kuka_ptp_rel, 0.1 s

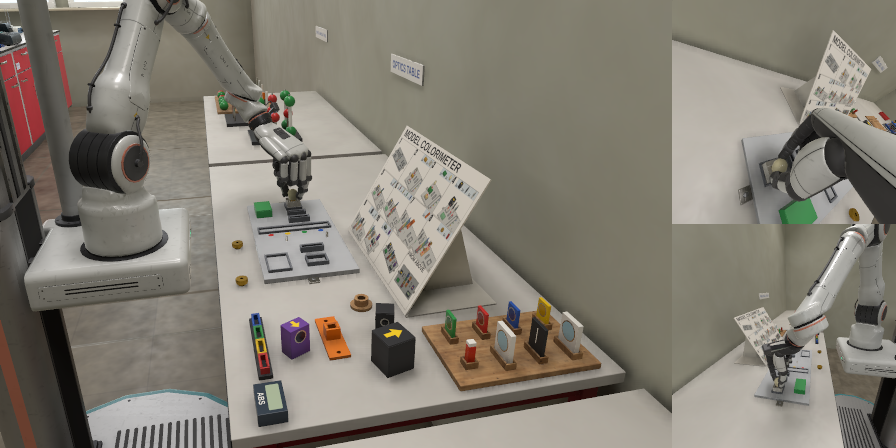R joints -55 25 111 -63 70 108, 459 330 59, 0 0 -100, 71 -70 0, 10, tips 22 44 177, 23 87 178, 9 63 99, -14 59 88, -31 58 79. Torso joints 471. Base. Camera 248 -1117 592, 21 89 -40, 97 -23 -1

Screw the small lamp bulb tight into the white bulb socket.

GRIP(16.2)
SET_thumb({thumb_x -1.2, thumb_y -1.3, thumb_z 0.4})
SET_index({index_x 0.6, index_y 1.0, index_z 0.4})
